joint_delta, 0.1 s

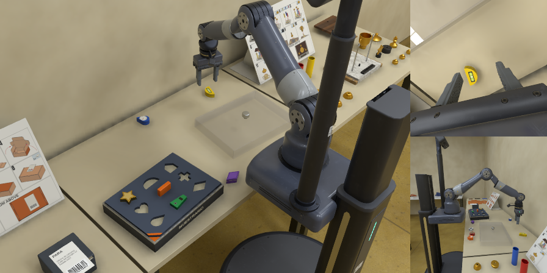R joints 13 67 51 0 63 4, 649 -138 115, -1 0 -100, 30 95 0, 64. Torso joints 556. Base. Camera -523 1036 1232, 54 -54 -65, -69 -72 2

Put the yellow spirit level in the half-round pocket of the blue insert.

R528595358501543492500 B500500500
